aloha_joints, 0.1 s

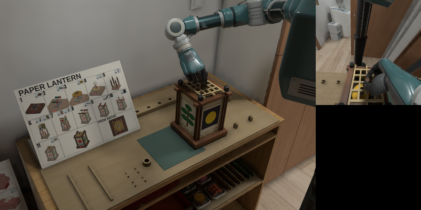R joints 61 48 -76 89 107 -103 -83, 395 -205 258, -28 -27 -92, -68 73 -1, 3, tips 16 34 124, 16 59 125, 7 45 62, -10 42 56, -22 41 51. Torso joints 861. Base. Camera 49 780 881, 39 -71 -58, -88 -48 0
[1.065, 0.837, -1.332, 1.551, 1.873, -1.798, -1.454, 0.03, 0.016, 0.034, 0.124, 0.016, 0.059, 0.125, 0.007, 0.045, 0.062, -0.010, 0.042, 0.056, -0.022, 0.041, 0.051, 0.861, 0.000, 0.000, 0.000]

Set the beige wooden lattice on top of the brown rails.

[1.058, 0.834, -1.335, 1.543, 1.865, -1.793, -1.461, 0.00, 0.016, 0.046, 0.120, 0.018, 0.048, 0.121, 0.007, 0.045, 0.063, -0.011, 0.043, 0.056, -0.022, 0.041, 0.051, 0.861, 0.000, 0.000, 0.000]
